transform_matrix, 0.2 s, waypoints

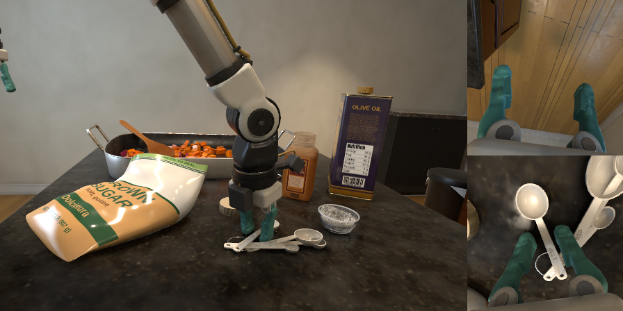R -8 -645 17, 12 -15 -98, -80 -60 0, 22. L 399 -50 206, 0 0 -100, 0 100 0, 72. Camera -403 -517 246, 95 -19 -25, -18 -98 6
right matrix: 0.586 -0.802 0.116 -0.008 -0.788 -0.597 -0.153 -0.645 0.192 -0.001 -0.981 0.017; gripper: 0.022
left matrix: -1.000 0.001 -0.001 0.399 0.001 1.000 0.002 -0.050 0.001 0.002 -1.000 0.206; gripper: 0.072

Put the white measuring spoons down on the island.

right matrix: 0.586 -0.802 0.116 -0.008 -0.788 -0.597 -0.153 -0.646 0.192 -0.002 -0.981 0.030
left matrix: -1.000 0.001 -0.001 0.399 0.001 1.000 0.001 -0.050 0.001 0.001 -1.000 0.206
